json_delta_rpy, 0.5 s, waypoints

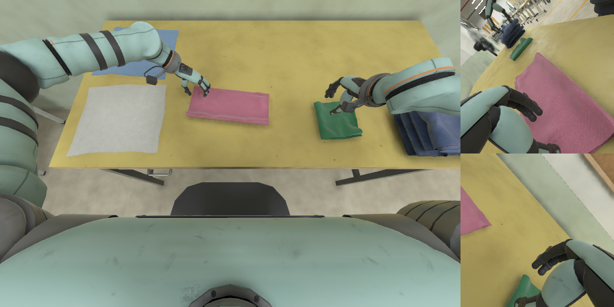R 411 -298 943, 3 0 -100, 100 0 3, 44, tips 13 11 104, 18 68 105, 4 68 105. L 523 122 851, 0 -3 -100, 6 100 -3, 45, tips 13 -11 104, 18 -68 105, 4 -68 105. Base. Head 0 63. Camera 126 -1 1324, 32 0 -95, 0 -100 0

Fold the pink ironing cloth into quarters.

{"right": {"position": {"x": -29.2, "y": -27.2, "z": 11.7}, "rotation": {"roll": 0.0, "pitch": 0.4, "yaw": 0.0}, "thumb": {"thumb_x": 0.1, "thumb_y": -0.2, "thumb_z": 0.0}, "index": {"index_x": 0.0, "index_y": 0.6, "index_z": 0.0}, "middle": {"middle_x": 0.0, "middle_y": 0.5, "middle_z": 0.0}}, "left": {"position": {"x": -4.3, "y": -1.3, "z": -29.2}, "rotation": {"roll": 0.3, "pitch": 0.0, "yaw": -3.1}, "thumb": {"thumb_x": 0.1, "thumb_y": 0.3, "thumb_z": 0.0}, "middle": {"middle_x": 0.0, "middle_y": -0.1, "middle_z": 0.0}}, "base": {"forward": 0.2, "left": -0.1, "turn_left": 0.0}, "head": {"pan": 0.0, "tilt": -0.1}}
